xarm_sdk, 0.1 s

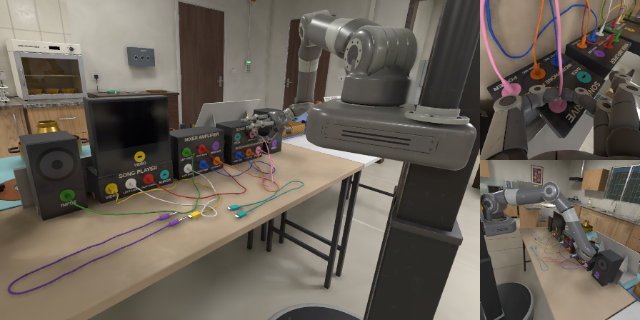R 560 -405 129, 63 52 -57, 14 65 75, 0, tips 0 -12 155, 30 98 175, 0 8 158, -30 98 176. Base. Camera -7 718 437, 47 -82 -32, -86 -51 4
arm.set_servo_cartesian([560.2, -404.8, 128.8, 127.5, 19.8, 144.0])
arm.set_gripper_position(0)
arm.move_thumb(0.0, -12.4, 155.4)
arm.move_index(30.3, 97.9, 175.5)
arm.move_middle(0.0, 8.4, 158.0)
arm.move_ring(-30.3, 97.8, 175.7)
base.move(0.0, 0.0, 0.0)

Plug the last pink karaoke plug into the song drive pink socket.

arm.set_servo_cartesian([575.2, -405.0, 132.1, 127.5, 20.1, 144.2])
arm.move_thumb(0.0, 7.1, 143.4)
arm.move_index(30.3, 97.8, 175.6)
arm.move_middle(0.0, -22.6, 134.9)
arm.move_ring(-30.3, 97.7, 175.8)
base.move(0.1, 0.0, 0.0)
